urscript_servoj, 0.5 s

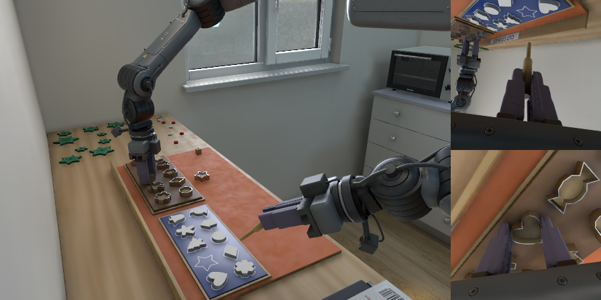R joints 71 41 -115 57 -51 7 -28, 518 -427 39, -1 0 -100, -65 -76 1, 38. L joints 63 53 -120 110 19 -8 60, 449 88 167, 51 -72 -46, 82 57 1, 11. Torso joints 768. Base. Camera 744 485 499, -44 -81 -39, -88 48 -3
servoj([1.2406, 0.7203, -2.0092, 0.9913, -0.8888, 0.1260, -0.4908]) # right
rq_move(152) # right
servoj([1.1080, 0.9236, -2.0899, 1.9137, 0.3252, -0.1482, 1.0397]) # left
rq_move(225) # left
set_torso([0.768])
set_base([0.000, 0.000, 0.0000])

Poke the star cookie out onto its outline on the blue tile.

servoj([1.2397, 0.7284, -2.0062, 0.9985, -0.8814, 0.1263, -0.4927]) # right
rq_move(106) # right
rq_move(255) # left
